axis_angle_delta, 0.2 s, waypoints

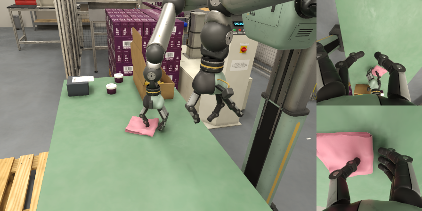R 540 -15 22, -4 9 -100, -90 44 8, 43, tips 0 -31 145, 23 30 147, 0 30 146, -23 30 147. L 474 296 240, -1 1 -100, 100 1 -1, 24, tips 0 22 145, 23 -103 129, 0 -20 147, -23 -102 129. Base. Camera 763 814 587, -24 -84 -48, -97 25 4

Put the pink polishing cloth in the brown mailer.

right position: -2.2 -0.3 -0.3; rotation: -0.34 0.13 0.93 6.4; gripper: 4.3; thumb: 0.0 0.0 0.0; index: 0.0 0.0 0.0; middle: 0.0 0.0 0.0; ring: 0.0 0.0 0.0
left position: 0.0 0.0 0.0; rotation: 0.29 -0.95 -0.09 0.1; gripper: 2.4; thumb: 0.0 0.0 0.0; index: 0.0 0.0 0.0; middle: 0.0 0.0 0.0; ring: 0.0 0.0 0.0
base: 0.0 0.0 0.0
